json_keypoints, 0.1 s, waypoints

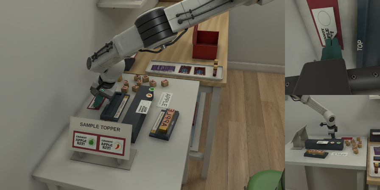R 961 -25 21, 46 1 -89, -89 2 -46, 0. Base. Camera 535 766 700, 21 -77 -60, -97 -22 -6
{"arm": {"points": [906.4, -26.0, 127.4, 970.1, -25.0, 25.2, 952.1, -24.5, 16.0]}, "base": [0.0, 0.0, 0.000]}

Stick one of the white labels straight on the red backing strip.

{"arm": {"points": [906.3, -26.6, 124.8, 975.2, -25.7, 25.3, 946.5, -25.0, 10.6]}}
